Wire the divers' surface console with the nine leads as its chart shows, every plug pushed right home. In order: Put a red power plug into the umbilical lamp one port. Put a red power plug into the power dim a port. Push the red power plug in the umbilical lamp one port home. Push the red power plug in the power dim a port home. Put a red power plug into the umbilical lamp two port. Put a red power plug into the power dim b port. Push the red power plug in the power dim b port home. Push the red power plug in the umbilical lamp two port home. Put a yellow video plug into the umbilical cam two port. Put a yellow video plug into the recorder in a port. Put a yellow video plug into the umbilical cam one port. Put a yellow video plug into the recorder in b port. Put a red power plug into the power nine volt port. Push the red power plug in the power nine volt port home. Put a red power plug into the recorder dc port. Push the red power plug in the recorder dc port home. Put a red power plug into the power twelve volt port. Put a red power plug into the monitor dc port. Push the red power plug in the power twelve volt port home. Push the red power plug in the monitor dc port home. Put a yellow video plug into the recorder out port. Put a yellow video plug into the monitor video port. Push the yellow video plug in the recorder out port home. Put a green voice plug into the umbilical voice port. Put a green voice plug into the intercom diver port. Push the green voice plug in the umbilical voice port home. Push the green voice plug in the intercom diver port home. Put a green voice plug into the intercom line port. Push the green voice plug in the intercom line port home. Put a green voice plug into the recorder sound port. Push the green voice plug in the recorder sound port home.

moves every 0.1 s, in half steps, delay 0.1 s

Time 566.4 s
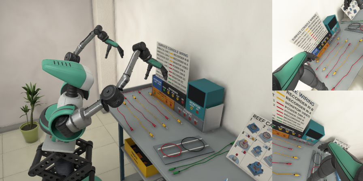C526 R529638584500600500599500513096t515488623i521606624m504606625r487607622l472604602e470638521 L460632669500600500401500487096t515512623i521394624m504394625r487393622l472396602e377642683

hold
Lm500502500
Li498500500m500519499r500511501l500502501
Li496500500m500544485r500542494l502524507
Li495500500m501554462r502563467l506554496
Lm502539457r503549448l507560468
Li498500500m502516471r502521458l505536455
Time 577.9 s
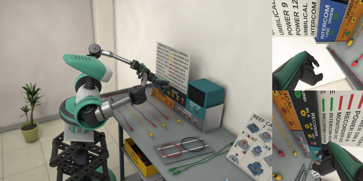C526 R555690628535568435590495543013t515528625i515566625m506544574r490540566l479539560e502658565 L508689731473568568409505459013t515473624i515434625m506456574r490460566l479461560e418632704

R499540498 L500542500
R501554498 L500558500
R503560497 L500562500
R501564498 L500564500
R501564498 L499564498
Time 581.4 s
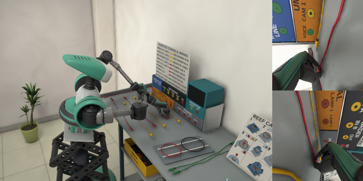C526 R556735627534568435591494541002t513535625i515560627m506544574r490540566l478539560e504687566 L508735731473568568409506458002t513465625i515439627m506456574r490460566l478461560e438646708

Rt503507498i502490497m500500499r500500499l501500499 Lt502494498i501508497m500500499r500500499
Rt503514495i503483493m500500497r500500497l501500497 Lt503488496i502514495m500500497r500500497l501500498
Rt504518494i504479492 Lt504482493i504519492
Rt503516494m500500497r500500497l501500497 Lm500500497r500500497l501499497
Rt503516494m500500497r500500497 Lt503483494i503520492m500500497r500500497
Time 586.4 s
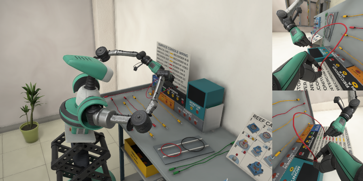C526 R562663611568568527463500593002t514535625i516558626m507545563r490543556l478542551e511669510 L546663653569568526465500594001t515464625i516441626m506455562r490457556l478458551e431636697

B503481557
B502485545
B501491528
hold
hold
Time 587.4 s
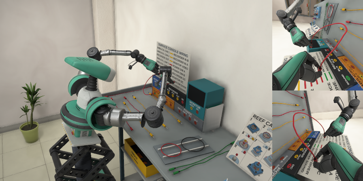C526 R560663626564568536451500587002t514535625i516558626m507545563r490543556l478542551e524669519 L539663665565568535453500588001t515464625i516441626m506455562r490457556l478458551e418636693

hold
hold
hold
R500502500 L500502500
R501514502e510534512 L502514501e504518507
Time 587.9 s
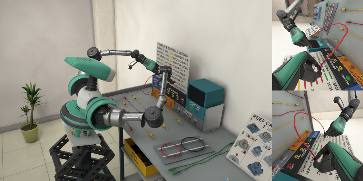C526 R560663626564568536451500587002t514535625i516558626m507545563r490543556l478542551e524669519 L539664665565568535453500588001t513464624i516441626m506455562r490457556l478458551e418636693

R502532501e520572526 L502534501e510540512
R505554503499500502500e523596531 L505552503499500502500e511558516
R507560504499500502500t501510497e523598529 L505558505e509562516
R503554503e520590528 L503552503e506558515
R498544499e519580524 L498546499e506554513
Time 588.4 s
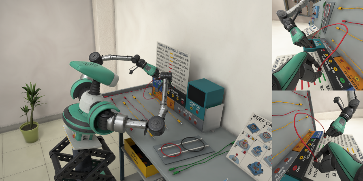C526 R562677627563569536451500587002t514535625i516558626m507545563r490543556l478542551e529691526 L541677666564569534453500588001t513464624i516441626m506455562r490457556l478458551e421649697

R495538497e519572522 L495538497e503550512
R496536499e519568524 L496536499e503550512
R498530499e520566528 L498530499e503548510
R495516497e521558531 L497518497t502490497e502544508
R493500498501500498500e514534527 L493500496502500499500e499524502
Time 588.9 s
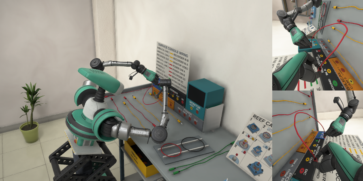C526 R561686626563569536451500587002t514535625i516558626m507545563r490543556l478542551e534710532 L540686665564569534453500588001t513464624i516441626m506455562r490457556l478458551e422662700

Re504510513
R495490497
hold
L502506501
hold
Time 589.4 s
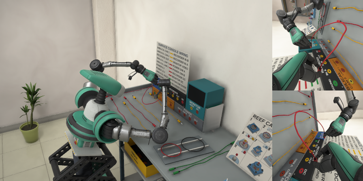C526 R560684626564568536451500587002t514535625i516558626m507545563r490543556l478542551e535711534 L539685665564568535453499588001t513464624i516441626m506455562r490457556l478458551e421663700

hold
L498498499499500498500
hold
hold
hold
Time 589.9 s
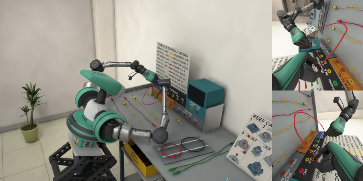C526 R560684626564568536451500587002t514535625i516558626m507545563r490543556l478542551e535711534 L539685665565568535453500588001t513464624i516441626m506455562r490457556l478458551e421663700

hold
hold
L500500500
hold
Re500480477
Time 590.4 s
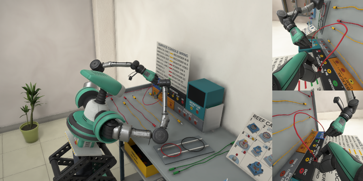C526 R560684626564568536451500587002t514535625i516558626m507545563r490543556l478542551e535711534 L539685665565568535453500588001t513464624i516441626m506455562r490457556l478458551e421663700

Re496460457
Rt502511496i502489496e493452454
Rt501510497i501490497e490452457
Re487452462
Re486454465
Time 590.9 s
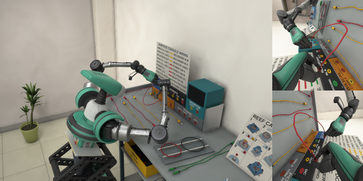C526 R560684626564568536451500587002t513535624i516559626m507545563r490543556l478542551e533699523 L539685665565568535453500588001t513464624i516441626m506455562r490457556l478458551e421663700

Re485454469
R501502498500500500500t502510497e484456471
Re486464479
hold
hold
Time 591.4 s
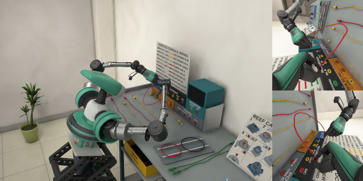C526 R560684626564568536451500587002t513535624i516559626m507545562r490543556l478542551e529690517 L539685665565568535453500588001t513464624i516441626m506455562r490457556l478458551e421663700

hold
R500522500 L502524499
R500548500 L502550499
R500576500500502500500 L506578498
R502594501e492526473 L508594500498500501500
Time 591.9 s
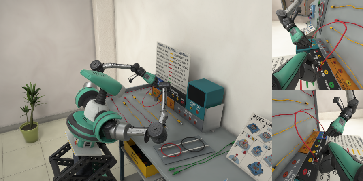C526 R560694626564568536451500587002t513535624i516559626m507545563r490543556l478542551e529694515 L540695665565568535453500588001t513464624i516441626m506455562r490457556l478458551e421665701

R505600503498502501500e494528479 L511602501
R510598506e498532486 L514598504
R517594510e501532496 L521594509
R527586513e503528503 L529586513501500502500
R530570517500500500500 L532570516t503489497
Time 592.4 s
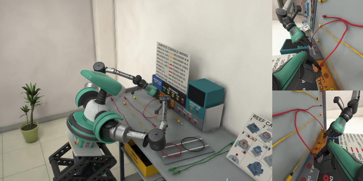C526 R565719628564568535452500588002t513535624i516559626m507545562r490543556l478542551e529701512 L545720667564568534453500588001t513464624i516441626m506455562r490457556l478458551e427669702

R530560517 L530562517t503487496i502512496
R530534517500502500500 L532536516t502490497i501510497
R527514513 L529514515
R517502508500500500500 L517500510
hold
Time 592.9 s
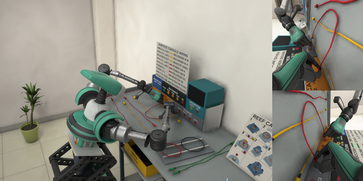C526 R572728632564569534453500588002t513535624i516559626m507545563r490543556l478542551e531704516 L552729671564569534453500588001t514464625i516441626m506455562r490457556l478458551e435674702

hold
hold
hold
L500500500498500501500
R503498503 L500498500499500498500
R508496506501502498500 L503496503501498496500e499504502
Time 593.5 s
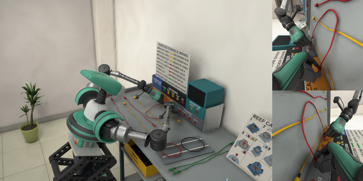C526 R572728632564569534453500588002t513535624i516559626m507545562r490543556l478542551e531705517 L552729671564569534453500588001t514464625i516441626m506455562r490457556l478458551e434674702

R510496507 L505494505
R505498505502502499500
hold
hold
hold
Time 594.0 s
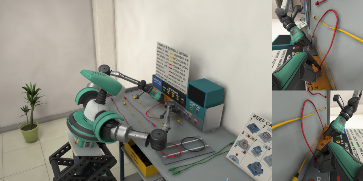C526 R573727633565568534454500589002t513535624i516559626m507545563r490543556l478542551e531705518 L553728671565568535452501588001t514464625i516441626m506455562r490457556l478458551e435675703

hold
L500500500502500499500
L502498501502498499500e504506501
R500498500499500498500 L507498502502498499500e505510503
R502498501 L508500506t500490497i502510497e509516504
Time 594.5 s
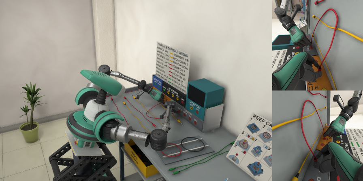C526 R573727633565568534454500589002t513535624i516559626m507545562r490543556l478542551e531705518 L554728672565567536451500587001t514464625i516441626m506455562r490457556l478458551e435676703

R505498505501498498500 L508498506
R510500506
R509500504 L505500505t500488496i501512496
R507500502 L506500507t501486495i502514495
R509500502t500511496i502487495 L508500506t501484495i502515495
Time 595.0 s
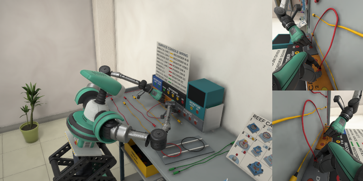C526 R575727634566567535453500588001t514535624i516559626m507545562r490543556l478542551e531705519 L555728673565567536451500587001t514464624i516441626m506455562r490457556l478458551e436677703

Rt501513496i503486495 L508500508t501483494i503517494
Rt501515495i503484494 Lt501481493i503519493
R507502502t502518494i503483494 Li503520492
Rt501519493i502481493 Lt501480492
Rt501520493i502480492
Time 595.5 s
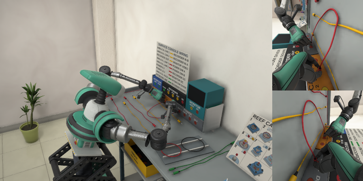C526 R575727634566567535453500588001t514536624i516558626m507545563r490543556l478542551e532705519 L555728673565567536451500587000t514464624i516442626m506455562r490457556l478458551e436677703

hold
Rt501514496i502486495 Lt501486495i503514495
R504500501t501504499i501496499 L505502505t500496499i501504499
Rt500499500i500501500 L503502503t500501500i500499500
R502500501t500499500i500501500 L502500501t500501500i499499500
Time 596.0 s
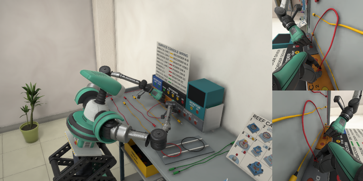C526 R575727634566567535453500588003t514535625i516559626m507545563r490543556l478542551e532705519 L555728673565567536451500587002t514465624i516440626m506455562r490457556l478458551e436677703

R500500500t500498500i500502500 Lt500502500i499498500
Rt500498500i500502500 L500498500t500502500
R498498499t500494499i499507499m500500502r500499502l500499501 L497498497t500506500i499495499m500500502r500501502l500501501
R493500496499500502500t500496500i499505499m500499505r500497503l500499504 L490500494499502502500t500505500i499496499m500501505r500502504l501502503
R488502493495500505500t501498500i500503499m500497506r500498506l500499503 L488502493497504505500t501503500i500498500m500503506r501503505l501502505
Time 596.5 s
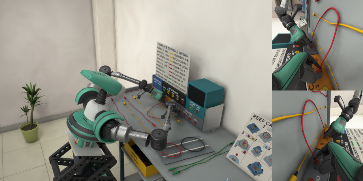C526 R575727634565567535453500588011t514529624i515565626m507545565r490541558l478541552e531705518 L555728673564567536452500588010t514470624i515436625m507455565r490458558l478460552e436677703

R485502492496500507500m500500505r500499504l501499505 L486500494495504505500m500500505r500501506l500500504
R486500494497500505500i500499500m500501504r500500503e498492494 L488500493497502505500m500500504l500500502
Rm500501504r500500502l500500503e499492496 L493500496m500499504r500499503l500500502
Rm500500502r500500502l500500502 Lm500500502r500500502
R499500498m499500502r500500502 Lm500500502r500500502l500500502
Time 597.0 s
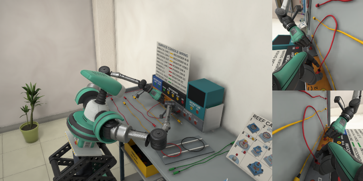C526 R572728633563570533453500588010t515529624i515565625m507544572r490540564l478540558e531704517 L553728671563570534453500588010t515471624i515435626m507456572r490459565l478460558e435678704

Rm499500502r500500502 Lm500500502
Rm500500502r500500502l501500501 Ll501500501
R500500500501500502500 L498500499498500501500m499500502
R498500501t500503500i500497500 Lt500496500i500505500l501501501
R498500501t500505500i500495500 Lt500495500i500507500
Ri500495500 Lt500495500i500507500
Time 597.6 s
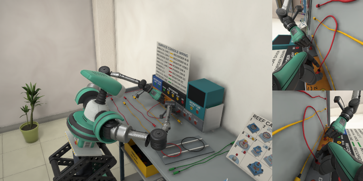C526 R572728633562571533453500588008t515531624i515563625m506544574r490540566l479540559e531704517 L552729671563571533453500588007t515469624i515438626m506457574r490459566l479461559e434678704

Rt500504500i501495500 Lt500495500i501507500
Rt500504500i501495500 Lt500495500i501507499
R500500500498500501500t500504500i501495500 Lt500499500i501504499
Rt500504500i500495500 Lt500494498i501507497m500500499r500500499l500500499
Rt500501499i500498499 Lt501492497i501508497m501500497r500500497l500500498
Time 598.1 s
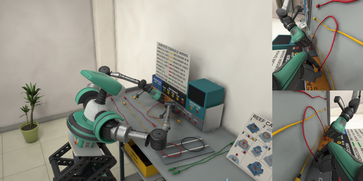C526 R572728632562571533453500588000t515536625i516556626m506544574r490540566l479540559e531704518 L552728671563571533453500588000t515466625i516445626m506457574r490459566l479461559e434678704

Rt501506498i501494498m500500499r500500499l500500499 Lt501491497i501508498l500500497
Rt501510496i502490496m500500497r500500497l500500497 Lt500491497i501508498m500500497r500500497
R500498500 Lt501490497i502509497m500500497r500500497l501499497
R505496503t500508498i501492497m500500497r500500497l501500497 L507500504t501489497i502511496m500500497r500500497
R512496505t500504499i500496498m500500497r500500497 L512500507t501488496i502512495m500500497r500500497l501499498
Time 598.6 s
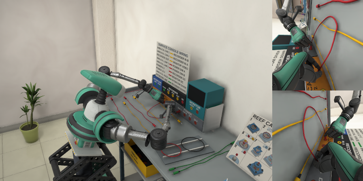C526 R572728632562571532453500588000t515538624i517555625m506544571r490540563l479540557e531704518 L552728671563571533453500588000t515464624i517447626m506456570r490459561l479461555e435679704

R519496507t500505499i500495499m500500497l500500498 L516500512t500489497i501511496m500500497r500499497l500499498
R523500508t500507498i501494498m500500497r500501497l500500498 L519502515t500488496i502512496m500500497l500500498
R526502509t499508498i501493498m500500497l500501498 L521504517t500490497i502509497m500500497r500499498l500499498
R526504509t499510497i501491497m500500497r500501498l500501498 L521502517t500492497i501508497m500499498l500499499
Rt499511497m500500497r500501498 L519500517t499492498m500499500r500499501l500500501
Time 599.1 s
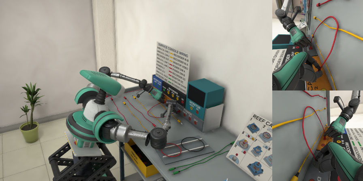C526 R574727634561572533453501588000t518537624i517554625m507544566r490541559l479540553e532704520 L554728672562571532454500589000t517464624i518447626m506456565r490458558l479459552e436680704

R524502506t499512496i502489496l500501498
Rm500501498r499501498 Lm500500502r500500501
hold
R520504505 Lt498494498i500506498
R518504503t497506498i499495498m500499503r500500502l500499501 L515502515t500498500i500502500m500500499
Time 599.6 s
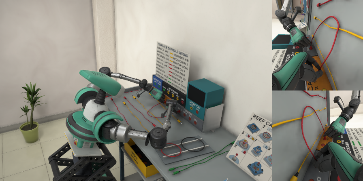C526 R574727634561572533452501588000t519538624i518554625m507545563r490542556l478542551e532704520 L554728672562571532454500589000t518464625i517446626m506456566r490458559l479460553e437680704

R513502503t496496499i498505499m500498507r500498507l501498506 L511502509t500501500i500499500
R509502502t496490500i498511500m500500508r500498505l501498507 L508502506t500502500
R504502501t497489500i498512500m500500504r500499506 L504502505t500502500i500498500
R498502501t497491500i498510500m500500502r500500504l500500503 L501500504t499503500i499497500
R491496498t499497500i499503500m500500502r500500502 L498494501t498507500i498490500m500500502r500500501l500500501
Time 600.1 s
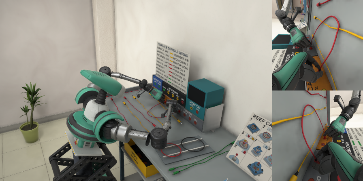C526 R574727634562571533453501588012t515528624i516565625m507544571r490540564l479539558e532704520 L554728672562571533453500588001t518466625i518445626m506456565r490458559l479460553e436679704

R484476494500502500500t500501500r500500502l500500501 L490478494500498500500t498509500i498486499m500501505r500500503l500500502
R478460490500506500500m500500502r500500501 L478462488500496500500t498505500i498488499m500501505r499500504
R474458489499518498500i500499500 L465444479500486500500t499501500i499496500m500500505l500500502
R474466491499530498500e496472495 L456436475500476500500m500501503r500500502
R477472494499536498500e499470502 L449438481499468498500t499499499i500502500m500500502r500500502l500500502
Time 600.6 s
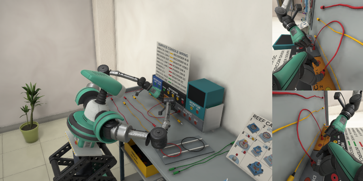C526 R570720632565571527461501592013t515528624i515567625m507544573r490540566l478539559e531700518 L549719669560571537447501585015t516474625i515431625m506457572r490458563l478460556e430669701

R482476497500538500500 L449448496499466498500t499499500i500502500m500500502
R483478499500538500500 L447462517500466500500l500500502
R483478499501538498500 L446472536500464500500r500501501
R482478497501538498500 L443478549500464500500
R482476497499538498500 L442480554500466500500r500501501l501501501e449506510
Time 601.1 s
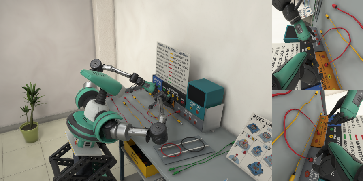C526 R565714630571570504494501600013t515528624i515567625m507544574r490540566l478539559e532695522 L534708673547570554424501565012t515473625i515433626m507457574r490459565l478460558e417661699

R483476499499536498500 L444482558500466500500r500501501
R486476502499538498500 L444482558502464499500
R488476503500538500500 L443482556502464499500
R489474505499538498500e501468556 L443482556502466499500
R492476508499536498500e497464557 L444484558500466500500
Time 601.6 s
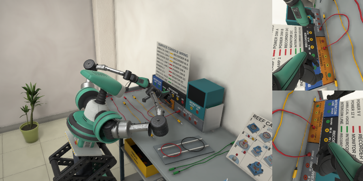C526 R561708629568570480528500596013t515528624i515567625m507544574r490540566l478539559e533688535 L518703688529569566408502538012t515473625i515433626m507457574r490460566l479461559e404664701

R493474512498536499500e495468564 L444484559500464500500
R495474512498536501500e493472564 L444484559500464500500
R495472512499538498500 L445480557502466499500
R495476512499538498500 L444484558502466501500
R496472514499536498500 L444480559502464499500
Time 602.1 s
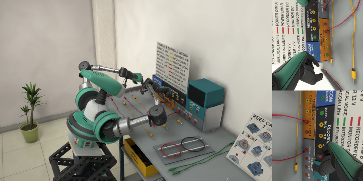C526 R560702631558569457559501581013t515528624i515567625m507544574r490540566l478539559e531681551 L503699704508569572400503508012t515473625i515433626m507457574r490460566l479461559e395668702

R495474512498536499500e476468557 L444482559500464500500
R495472512499536498500e470458554 L444482559500464500500
R497472511499536498500e466458555 L444482559500466500500
R497472511499536498500e462460556 L444480559502466499500e485514504
R496474509499538498500e458466558 L444482559502464501500e489516505
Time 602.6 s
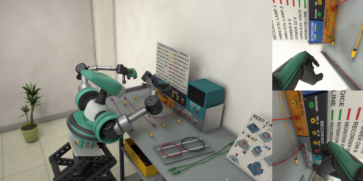C526 R558695633541569440582501557013t515528624i515567625m507544574r490540566l478539559e523671566 L487694720486569571403505477012t515473625i515433626m507457574r490460566l479461559e389673703

R496476509499536498500e459476555 L448484558501466502500
R498478509500528500500e461476544 L457486547500472500500
R497482505500520500500e468480534 L468488534502480499500
R499488502499512498500e480490516 L482494516
L493496504500496500500
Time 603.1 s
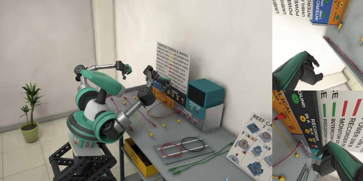C526 R557689635524568431594501533013t515528624i515567625m507544574r490540566l478539559e514666577 L475691732469569566412505454012t515473625i515433626m507457574r490460566l479461559e387676704

R500502500
L502498499
hold
hold
hold
L500498500
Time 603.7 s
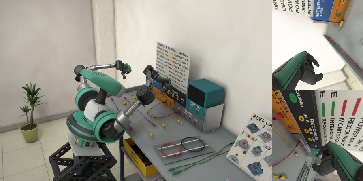C526 R557690635524568430595500532013t515528624i515567625m507544574r490540566l478539559e514666577 L475691732469569566412505453012t515473625i515433626m507457574r490460566l479461559e387676704

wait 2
L499498498
B498496500
B495485499
B490470499
B487459498
B485455498
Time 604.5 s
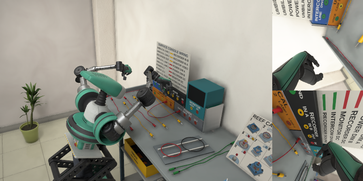C526 R559690624523567430595501532013t515528624i515567625m507544574r490540566l479539559e516666566 L477691721469569565412505453012t515473625i515433626m507457574r490460566l479461559e389675693

B486459498
B489468499
B494482499
hold
hold
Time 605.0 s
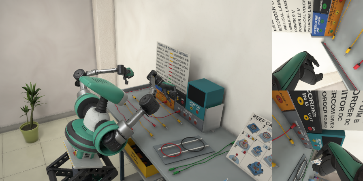C526 R562690607523568430595500532013t515528624i515567625m507544574r490540566l478539559e519666550 L481690705469568566412505454012t515473625i515433626m507457574r490460566l479461559e392675678

hold
hold
hold
hold
hold
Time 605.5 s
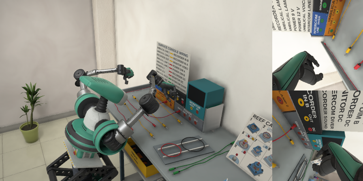C526 R562690608523568430595500532013t515528624i515567625m507544574r490540566l478539559e519666551 L480690706469569566412505454012t515473625i515433626m507457574r490460566l479461559e392675678

hold
hold
hold
R504520501 L497518497
R512542505 L497540497
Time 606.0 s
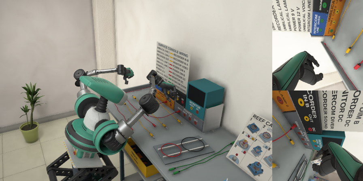C526 R562691608523568430595500532013t515528624i515567625m507544574r490540566l478539559e519666551 L480692706469569566412505454012t515473625i515433626m507457574r490460566l479461559e392676679

R517556508 L497556497
R519560507 L497562497
R518564505 L495564495
R518564505502498499500 L495564495
R516564506e513526503 L495562495
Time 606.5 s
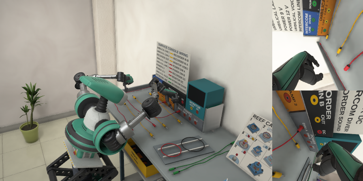C526 R567707610523568430595500532013t515528624i515567625m507544574r490540566l479539559e523674552 L479708705469569566412505454012t515473625i515433626m507457574r490460566l479461559e390685681

R516562506e507520504 L496562495502500501500
R516556506 L492556494
R514546504 L489544491
R507528502 L492526492
hold
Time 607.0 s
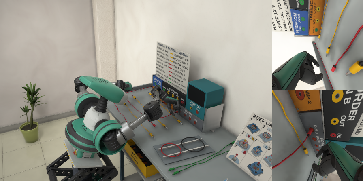C526 R571721612523568431595500532013t515528624i515567625m507544574r490540566l479539559e525679553 L477721703469568567411505454012t515473625i515433626m507457574r490460566l479461559e389693683

hold
hold
hold
R510514506500498500500t500501500i500498500
R520530513500494500500t500503499i500497499
R527542515500492500500t500501500i500499500
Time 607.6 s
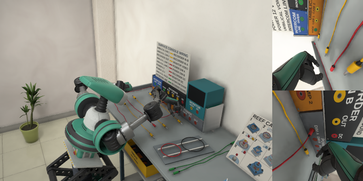C526 R572723612524568431594500533012t515528624i515566625m507544574r490540566l479539559e525681554 L477721703469568567412505454012t515473625i515433626m507457574r490460566l479461559e389693683

R529546515500492500500t500503499i500497499
R520544511t501509498i501491498m500500498r500500497l500500498
R508538506t500499501i500500501m499500501r501500500l501500500
R502528501501498498500t500501500i500499500m499500501r501500500
R499520498t499495501i499505501r500500502l500500501
